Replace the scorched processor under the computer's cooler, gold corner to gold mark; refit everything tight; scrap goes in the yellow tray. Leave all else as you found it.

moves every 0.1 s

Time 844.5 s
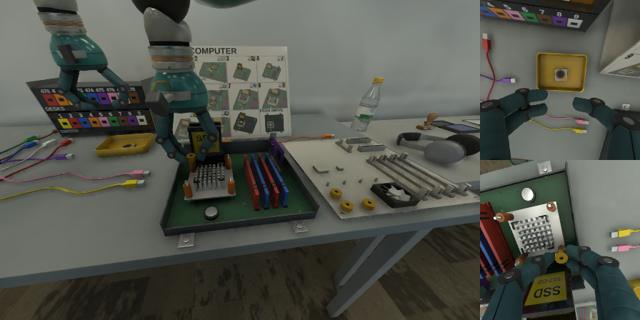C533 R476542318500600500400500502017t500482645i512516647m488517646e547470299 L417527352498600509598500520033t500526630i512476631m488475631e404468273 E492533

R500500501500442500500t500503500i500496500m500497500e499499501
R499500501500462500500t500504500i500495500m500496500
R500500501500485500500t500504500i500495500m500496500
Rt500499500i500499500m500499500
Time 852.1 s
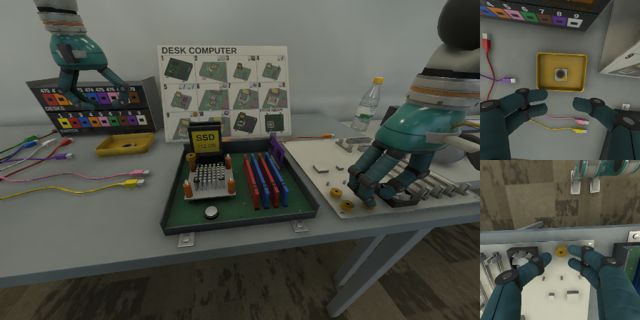C533 R558549298500600500401500487025t500479646i512520647m488520647e622461272 L417527352498600509598500520033t500526630i512476631m488475631e404467273 E492533

R500504501500494500500
R500509501499488500500
R500512500499491500500
R500511500t500505500i500496500m500496500
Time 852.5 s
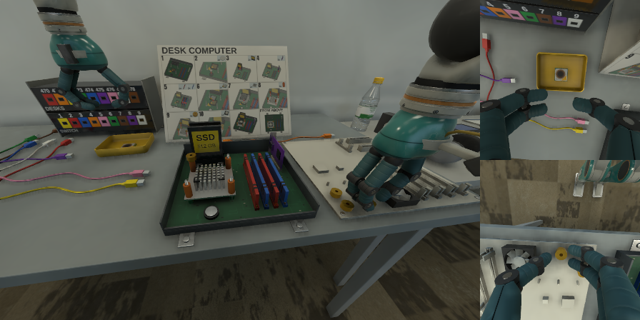C533 R558552298500600499403500476025t500479646i512520647m488520647e622463273 L417527352498600509598500520033t500526630i512476631m488475631e404467273 E492533

R500507500i500495500m500495500
R500503500t500506500i500495500m500495500
Rt500506500i500495500m500495500
Rt500505500i500495500m500495500
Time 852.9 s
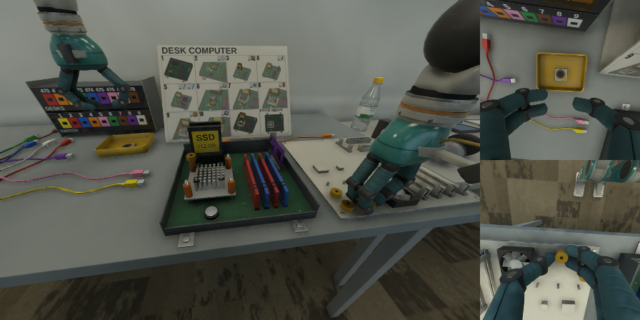C533 R558554298500600500403500475013t500485646i512515647m488515647e622464273 L417527352498600509598500520033t500526630i512476631m488475631e404467273 E492533

Rt500501500i500495500m500494500
Rt500504498i500497499m500497499
Rt500511495i500493497m500493497
Rt500518492i500489495m500489495
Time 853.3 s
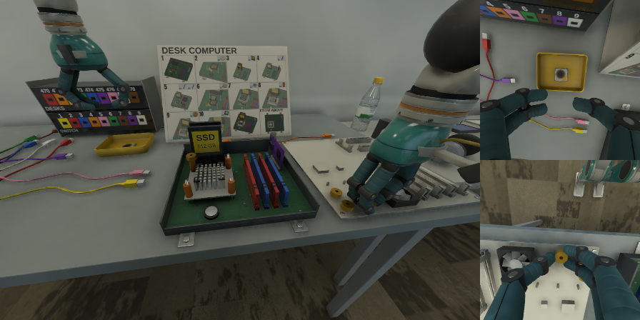C533 R558554298500600500403500475011t500485646i512513647m488512647e622464273 L417527352498600508598500520033t500526630i512476631m488475631e404467273 E492533

R500499500t500518491i500488494m500488494
R500493500t500517492i500487494m500487494
R500485500e501489498
R500476500t500516493e502484496
